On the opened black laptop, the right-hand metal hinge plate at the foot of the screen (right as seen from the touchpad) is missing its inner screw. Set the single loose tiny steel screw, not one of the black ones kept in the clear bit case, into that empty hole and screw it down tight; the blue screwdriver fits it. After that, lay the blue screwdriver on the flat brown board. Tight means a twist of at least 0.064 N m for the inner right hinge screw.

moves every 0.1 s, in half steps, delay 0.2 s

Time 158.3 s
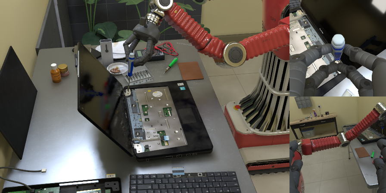C537 R579632672503512401401513498126t518426647i518574647m482574647r482426647e577702756 L487673528464563431408487536012t518514646i518485646m482495645r482504645e576681560

L496498502503472501500i501547464
Li501547464
L503498501500498500500i501547464
Li501547464
Li501547464
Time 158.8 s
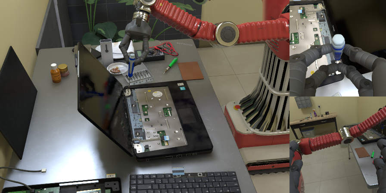C537 R579632672503512401401513498126t518426647i518574647m482574647r482426647e577702756 L486673528480565426402486514012t518514646i518485646m482495645r482504645e572670569

L500498500i501547464
L499502498i501547464
L502504499500508500500i502547464
L506504499497518499500i502547464
L510502497496530497500i502547464
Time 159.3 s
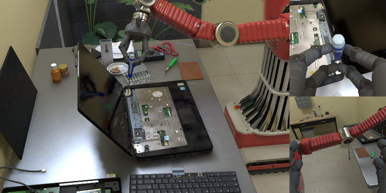C537 R579632672503512401401513498126t518426647i518574647m482574647r482426647e577702756 L486674528479565427402486516012t518514646i518485646m482495645r482504645e572671568

L511502499495542498500i502547464
L513502495492556497500i502547464e536572427
L516502492489568497500i502547464e547570417
L515502490488572495500i502547464e552558419
L513502491488576495500i502547464e555548424
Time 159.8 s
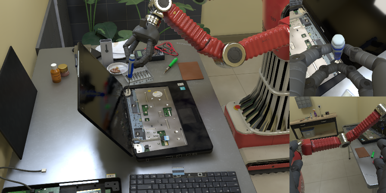C537 R579632672504512401401513498126t518426647i518574647m482574647r482426647e577702756 L488674528447560440421491560012t519514645i518485646m482495645r482504645e580689553

L511500487488578495500i502547464e555534428
L510500486488578495500i502547464e553522434
L508500485490576494500i502547464
L505498484490576494500i502547464
L502498483488578495500i502547464
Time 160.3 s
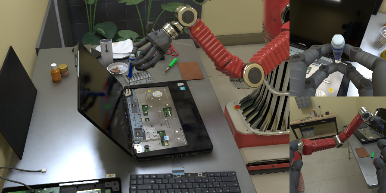C537 R579632672504512401401513498126t518426647i518574647m482574647r482426647e577702756 L490675526423559474469502595012t519514646i518485646m482495645r482504645e594697535

L500498482489578497500i502547464
L498498483491576496500i502547464
L497498481490576494500i502547464
L496498484488568495500i502547464
L496498488491556496500i502547464
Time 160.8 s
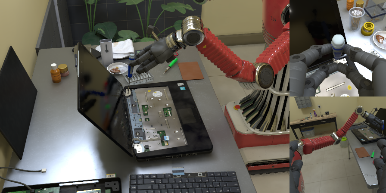C537 R579632672503512401401513498126t518426647i518574647m482574647r482426647e577702756 L490674523425562522537511592012t519514646i518485646m482495645r482504645e596688530

L497498490492546497500i502547464
L496498493495534498500i502547464
L498494496497518499500i502547464
L502490499497506499500i502547464
L503488501498496501500i502547464
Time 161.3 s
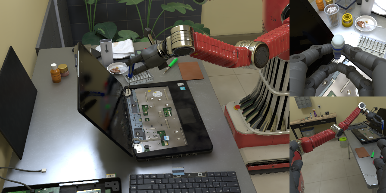C537 R579632672503512401401513498126t518426647i518574647m482574647r482426647e577702756 L489674522439565545568515572012t519514646i518485646m482495645r482504645e590669534

L505486502500490500500i502547464
L506492503503478501500i502547464
L505494506505466502500i502547464
L506496508508452503500i502547464
L506494512509444504500i502547464
